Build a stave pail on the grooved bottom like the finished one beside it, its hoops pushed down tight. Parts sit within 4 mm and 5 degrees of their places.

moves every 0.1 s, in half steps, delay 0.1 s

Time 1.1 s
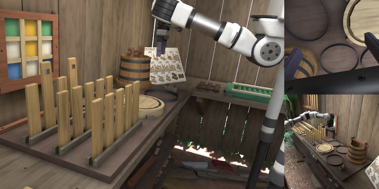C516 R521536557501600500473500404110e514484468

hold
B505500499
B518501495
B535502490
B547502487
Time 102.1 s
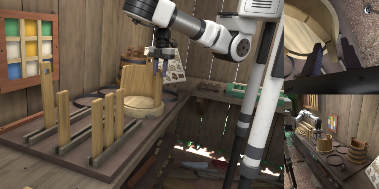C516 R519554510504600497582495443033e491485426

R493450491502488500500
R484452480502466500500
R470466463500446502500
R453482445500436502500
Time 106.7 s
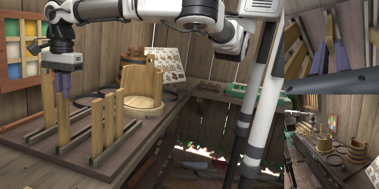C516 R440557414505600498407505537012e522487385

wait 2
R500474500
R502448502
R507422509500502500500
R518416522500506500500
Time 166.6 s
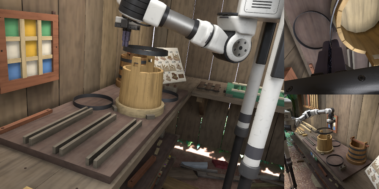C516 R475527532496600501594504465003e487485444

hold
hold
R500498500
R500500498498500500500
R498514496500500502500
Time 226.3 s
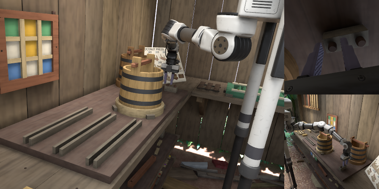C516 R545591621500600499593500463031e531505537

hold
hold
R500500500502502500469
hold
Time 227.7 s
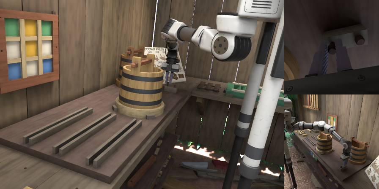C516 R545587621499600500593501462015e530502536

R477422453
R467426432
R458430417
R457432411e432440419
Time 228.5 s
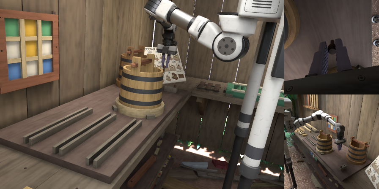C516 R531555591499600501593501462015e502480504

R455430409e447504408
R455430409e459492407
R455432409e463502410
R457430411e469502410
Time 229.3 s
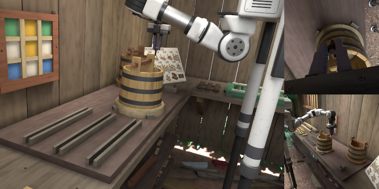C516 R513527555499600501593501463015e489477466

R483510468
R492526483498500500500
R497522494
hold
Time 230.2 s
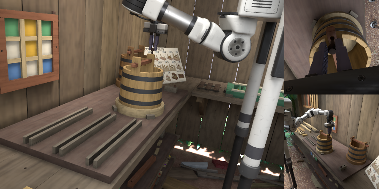C516 R510530548500600500593500462015e488479461

R500512502
R500512500
R500512500
R500512500
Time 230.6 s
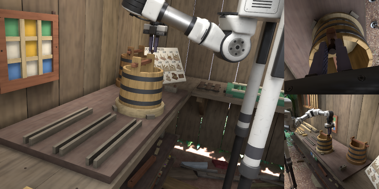C516 R510532548500600500593500462015e487480462

R500512500
R500510500
R498510500
R498510500
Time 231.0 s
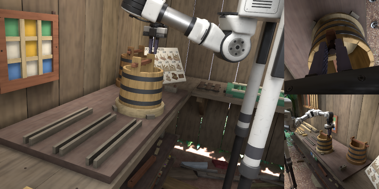C516 R510534548500600500593500462015e487481462

R500512500
R500512500
R500512500
R500510500
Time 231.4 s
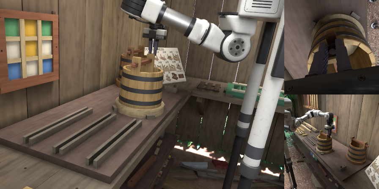C516 R510537548500600500593500462015e487482462

R500510500
R500510500
R500512500
R500510500
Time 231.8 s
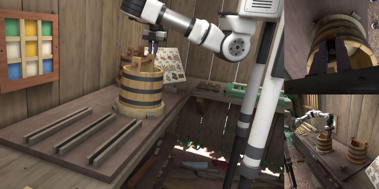C516 R510539548500600500593500462015e486483462

R500500500
R500498500
hold
hold
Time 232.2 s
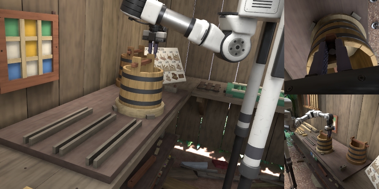C516 R510539548500600500593500462015e486483462

hold
hold
R500500500500500500510
R500500500500500500505
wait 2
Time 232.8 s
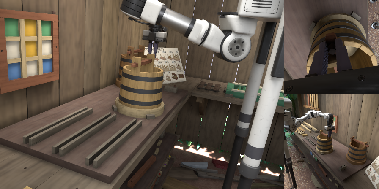C516 R510539548500600500593500462017e486483462

hold
hold
R500498500
R502482500
R502460502500498500512
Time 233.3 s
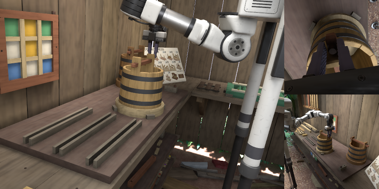C516 R510539548500600500593500462020e487482462

R505452507500486500500
R509458513500472500500
R519480530500456500500
R531504547500444500500e505506555
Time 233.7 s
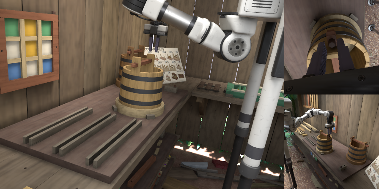C516 R511530550500600500597500476026e489477465

R540524558500438500500e503522571
R544538565500436500500
R546544565502434500500
R546546565502432500500
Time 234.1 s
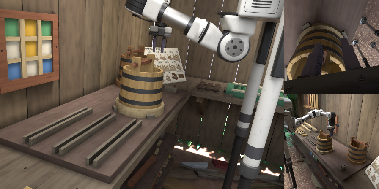C516 R520535563500600499598500520032e491479480

R544548565502432500500
R544548565502432500500
R544548565502432500500
R544548563502432500500
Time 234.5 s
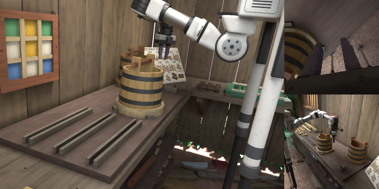C516 R529545576500600500576500564032e496480495

R544548563500432500500
R544548565500434500500
R546548565502434500500
R546548565502432500500
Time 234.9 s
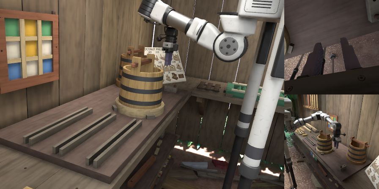C516 R537555588500600499543501590032e502483507

R544546565502432500500
R544546565502434500500
R544548563502434500500
R544548563502432500500
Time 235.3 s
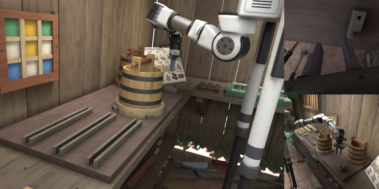C516 R548566603500600500489500599032e515490524

R537552554500434500500
R528554541500440500500
R516552524502454500500
R507542511502470500500
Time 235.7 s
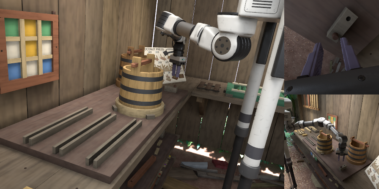C516 R555577614501600499447501585032e525497532

R502524504502484500500
hold
R500502500
hold
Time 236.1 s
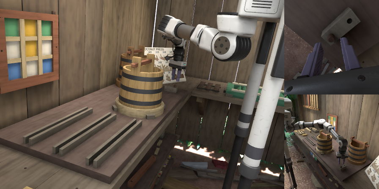C516 R555582614500600500438500579032e525499533

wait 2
R500512498
R500526498
R500536500
R500536500
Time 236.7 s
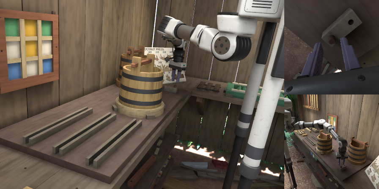C516 R555585614500600500438500579032e525501533

R500532500
R500524498
R500514500
hold
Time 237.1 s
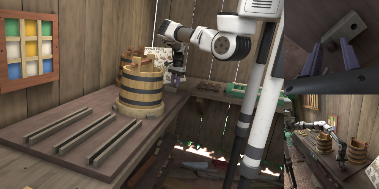C516 R555591614500600500438500579032e525504533

hold
R500500500498500500468
hold
R500500500500500500500
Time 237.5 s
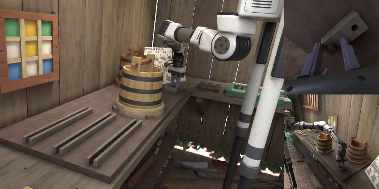C516 R555592614500600500438501579032e526505534

hold
hold
hold
hold
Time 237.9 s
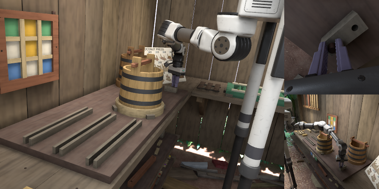C516 R555592614500600500438500579015e526505534

hold
R500474500
R500448498
R495426491500498500500
R488418479500494500500e480438478
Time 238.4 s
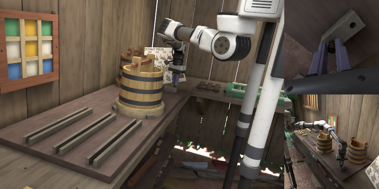C516 R555585614500600500438500579015e524499532

R473416453500492500500e460426458
R459422430498490500500e442428436
R452428415498490500500e435434423
R451428411498488500500
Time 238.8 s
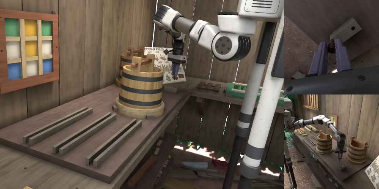C516 R549568603500600500433500575015e514484520

R449428408498488500500
R449428406498488500500e443460406
R449428406498488500500e438490401
R447428408498488500500e442498400
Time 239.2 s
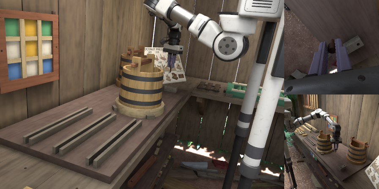C516 R539552584500600500427500569015e501475500

R447426410498490500500e448504400
R449424410500490500500e462490400
R449428408498488500500e470490398
R449426408498488500500e474500401
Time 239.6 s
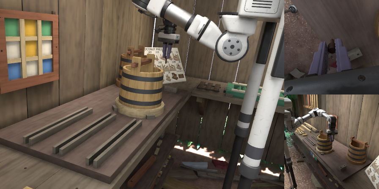C516 R528537565500600501422499563015e493473479

R449428408498488500500e480498399
R447430408498488500500e492486397
R445446404498488500500e499488393
R442466400500488498500
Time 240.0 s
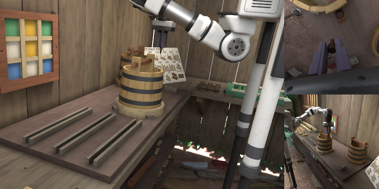C516 R517522546500600500417500556015e491472457

R438486395500488498500
R437498391498488500500
R437504389498490500500e524508382
R439504391498490500500e530514384
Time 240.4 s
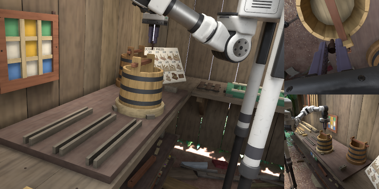C516 R504519523500600500413500549015e493474432

R440504394500488500500e533522395
R444506400500488500500e533528409
R456518421498490500500
R469532447498492500500
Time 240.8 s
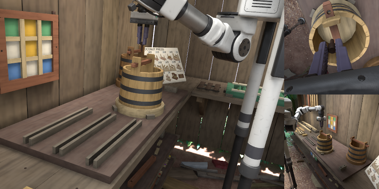C516 R492521502500600501409500541015e500479412

R483540472
R493542489500496500500
R498528498
hold
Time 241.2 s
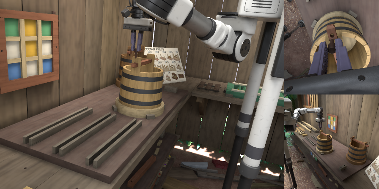C516 R489529496501600500407501538015e501483408

hold
hold
R500502500
R500506502
R500510502
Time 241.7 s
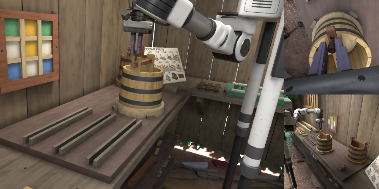C516 R489530496500600500407500538015e501483408

R500510502
R500510500
R500510500
R500512500
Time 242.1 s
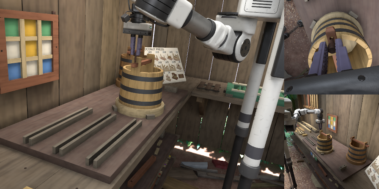C516 R489532497501600500407500538015e501484408

R500512500
R500510500
R500510498
R500510500
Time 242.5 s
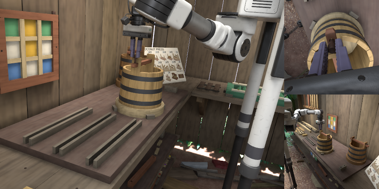C516 R489534497500600500407500538015e500485408

R500510500
R500510500
R500512500
R500512500
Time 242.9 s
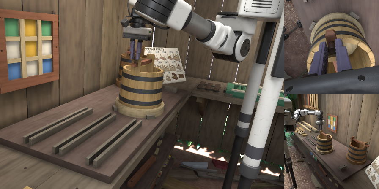C516 R489536497501600500407501538015e500486408

R500510500
R500510500
R500510500
R500508500
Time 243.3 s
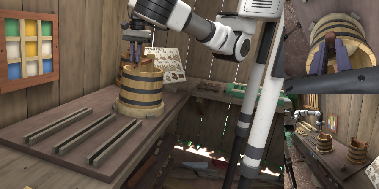C516 R489538497501600500407500538015e500487408

hold
hold
R500502500500500500510
R500502500500500500505
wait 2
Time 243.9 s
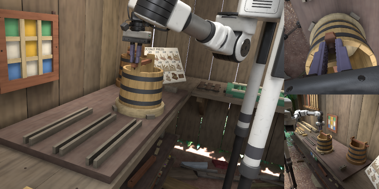C516 R489539497500600500407500538015e500487408

hold
hold
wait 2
R500488500
R500466498e502492502
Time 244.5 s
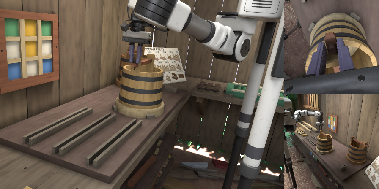C516 R489539497501600500407500538020e500486408

R503446490500500500514
R506432477
R512430457
R518434440
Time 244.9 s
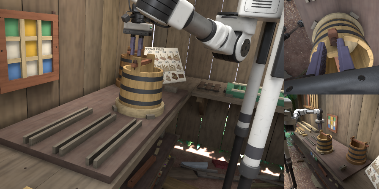C516 R490527493500600500407500538025e504482404

R518448440e557466451
R515464451e554462463
R509478471
hold
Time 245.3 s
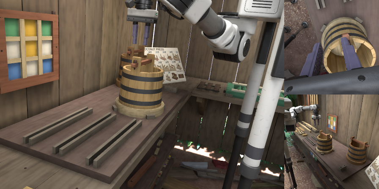C516 R494517482500600500407500538034e514476396

hold
hold
hold
hold
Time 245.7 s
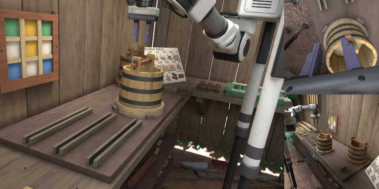C516 R494517481500600500407500538034e514476396

hold
hold
hold
hold
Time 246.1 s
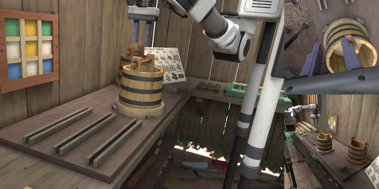C516 R494517481500600500407500538034e514476396

hold
hold
hold
hold
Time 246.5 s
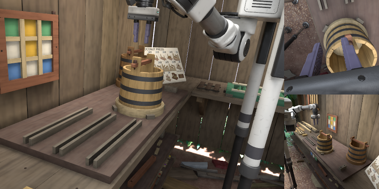C516 R494517481500600500407500538034e514476396

done
